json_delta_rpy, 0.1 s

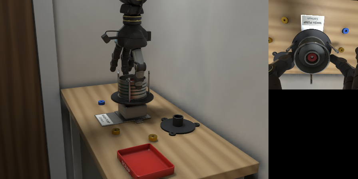R 627 -58 141, 1 4 -100, 26 96 4, 89, tips 0 -60 176, 30 112 167, 0 52 178, -30 108 171. Camera 51 -839 409, 57 76 -31, 80 -60 0

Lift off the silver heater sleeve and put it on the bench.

{"arm": {"grip": 0.48, "index": {"index_x": 0.0, "index_y": -2.5, "index_z": 1.9}}}
